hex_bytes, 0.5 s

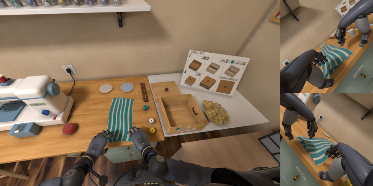R -37 615 203, -23 91 36, -47 -43 77, 55, tips 15 12 125, 21 82 126, 4 82 125, -12 82 122, -28 85 109. L -172 614 184, 12 91 40, -25 42 -87, 56, tips 15 -11 125, 21 -82 125, 4 -82 125, -12 -83 122, -28 -85 109. Base. Head -8 48. Camera 657, 0 74 67, 100 0 0

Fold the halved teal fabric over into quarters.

8D77D49448257F87FF6FF7FF8108008017F08008007EF7FF8007F280080B7F38006FA8AF9347E88087FD43B7FE84B8008017BE8007FF7B18007FF7AF8018097B07F2800800800800800
